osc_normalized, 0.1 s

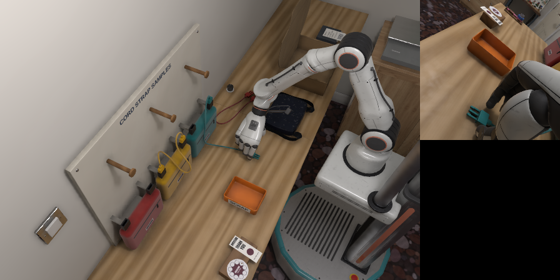R 481 169 31, 0 0 -100, -16 99 0, 21, tips 21 37 176, 22 96 178, 9 62 105, -14 57 93, -31 56 85. Camera 114 1022 1368, 34 -48 -81, -82 -57 0

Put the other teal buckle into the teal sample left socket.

[0.002, 0.000, -0.031, 0.000, 0.000, 0.000, 0.69, 0.000, 0.000, 0.000, 0.000, 0.000, 0.000, 0.000, 0.000, 0.000, 0.000, 0.000, 0.000, 0.000, 0.000, 0.000]
